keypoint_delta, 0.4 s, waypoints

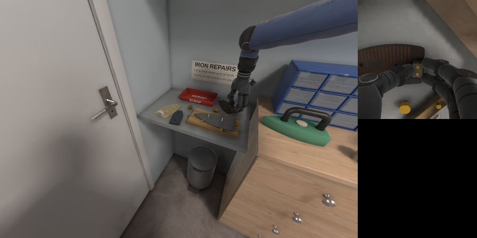R 317 411 628, 0 100 -2, 24 -2 -97, 13, tips 0 -18 176, 15 17 178, -15 18 177. Base. Camera 1301, 0 62 79, 100 0 0

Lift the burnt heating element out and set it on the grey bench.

R500500500498499510503499490t500494500i500506500m500506500 B500500500
